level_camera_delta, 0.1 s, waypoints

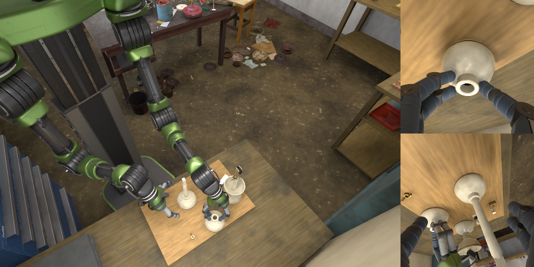R -120 928 354, 40 86 30, -29 -19 94, 113, tips 0 -65 145, 12 64 147, -12 64 147. L 58 1017 309, -7 95 -31, 97 0 -24, 30, tips 0 24 145, 12 -25 147, -12 -22 146. Base. Camera 1890, -1 80 60, 100 1 0

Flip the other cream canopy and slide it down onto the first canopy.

R487466480516503486504t500499500i500501500m500502500 L500500500500499500483t500490496i500509497m500506498 B500500500
